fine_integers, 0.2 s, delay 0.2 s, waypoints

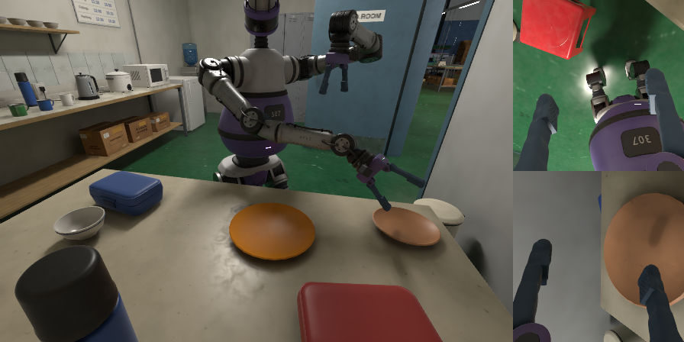R 805 -31 105, 83 25 -50, -48 -15 -87, 100. L 441 60 337, 0 0 -100, 0 -100 0, 100. Camera 1061 -663 454, -76 47 -44, 53 85 0
80500,-3070,10482,-17642,12991,-7544,10000,44127,5963,33664,31415,16,0,10000

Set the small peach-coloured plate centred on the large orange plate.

80471,-2932,10173,-17707,12960,-7500,10000,44125,5961,33680,31415,14,1,10000
